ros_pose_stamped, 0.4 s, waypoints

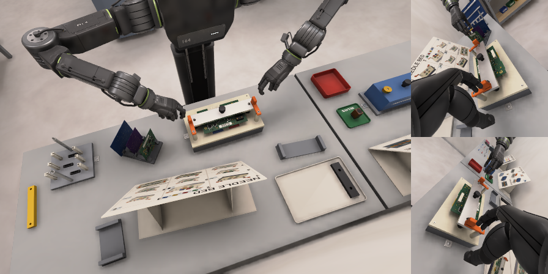R 400 -201 174, 0 0 -100, 25 97 0, 52, tips 13 8 105, 20 72 105, 6 73 106, -9 34 55, -18 33 50. L 396 175 166, 1 0 -100, -25 97 0, 53, tips 12 -8 105, 20 -73 105, 6 -73 106, -8 -34 55, -18 -33 50. Base. Camera 841 -171 794, -46 8 -89, 30 95 -7
right_pose: {position: {x: 0.4002, y: -0.2010, z: 0.1740}, orientation: {x: 0.128, y: 0.992, z: 0.000, w: 0.002}}
right_gripper: {position: 0.0521}
right_thumb: {thumb_x: 0.0128, thumb_y: 0.0079, thumb_z: 0.1046}
right_index: {index_x: 0.0197, index_y: 0.0721, index_z: 0.1053}
right_middle: {middle_x: 0.0057, middle_y: 0.0731, middle_z: 0.1059}
right_ring: {ring_x: -0.0087, ring_y: 0.0342, ring_z: 0.0552}
right_little: {little_x: -0.0182, little_y: 0.0330, little_z: 0.0502}
left_pose: {position: {x: 0.3959, y: 0.1748, z: 0.1660}, orientation: {x: -0.128, y: 0.992, z: -0.001, w: 0.006}}
left_gripper: {position: 0.0525}
left_thumb: {thumb_x: 0.0122, thumb_y: -0.0079, thumb_z: 0.1047}
left_index: {index_x: 0.0202, index_y: -0.0727, index_z: 0.1054}
left_middle: {middle_x: 0.0063, middle_y: -0.0733, middle_z: 0.1056}
left_ring: {ring_x: -0.0084, ring_y: -0.0337, ring_z: 0.0553}
left_little: {little_x: -0.0181, little_y: -0.0331, little_z: 0.0497}
base: {forward: 0.0000, left: 0.0000, turn_left: 0.000}

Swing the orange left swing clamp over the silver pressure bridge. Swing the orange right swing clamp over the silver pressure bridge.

right_pose: {position: {x: 0.3855, y: -0.2122, z: 0.2489}, orientation: {x: 0.127, y: 0.992, z: -0.001, w: 0.001}}
right_gripper: {position: 0.0505}
right_thumb: {thumb_x: 0.0128, thumb_y: 0.0086, thumb_z: 0.1046}
right_index: {index_x: 0.0197, index_y: 0.0714, index_z: 0.1053}
right_middle: {middle_x: 0.0057, middle_y: 0.0718, middle_z: 0.1054}
right_little: {little_x: -0.0180, little_y: 0.0331, little_z: 0.0502}
left_pose: {position: {x: 0.3568, y: 0.2105, z: 0.2374}, orientation: {x: -0.127, y: 0.992, z: 0.000, w: 0.004}}
left_gripper: {position: 0.0506}
left_thumb: {thumb_x: 0.0131, thumb_y: -0.0086, thumb_z: 0.1047}
left_index: {index_x: 0.0200, index_y: -0.0714, index_z: 0.1054}
left_middle: {middle_x: 0.0053, middle_y: -0.0712, middle_z: 0.1057}
left_ring: {ring_x: -0.0084, ring_y: -0.0337, ring_z: 0.0554}
left_little: {little_x: -0.0179, little_y: -0.0331, little_z: 0.0497}
base: {forward: 0.0000, left: -0.0001, turn_left: 0.000}
